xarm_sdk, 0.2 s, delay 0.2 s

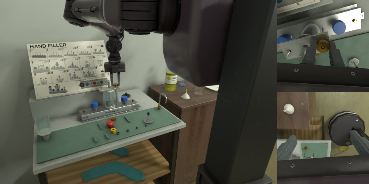R 419 -332 362, -1 0 -100, -96 -26 1, 110. L 563 203 174, 0 0 -100, -18 -98 0, 25. Camera -404 382 531, 88 -28 -39, -31 -95 1
right.set_servo_cartesian([419.4, -331.8, 362.4, 179.7, 0.3, -74.8])
right.set_gripper_position(850)
left.set_servo_cartesian([563.0, 203.2, 174.4, 179.9, -0.2, -10.4])
left.set_gripper_position(190)

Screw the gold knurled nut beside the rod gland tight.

right.set_servo_cartesian([419.8, -332.3, 362.4, 179.7, 0.3, -74.8])
left.set_servo_cartesian([563.0, 202.8, 173.8, 179.9, 0.1, -62.2])
left.set_gripper_position(152)
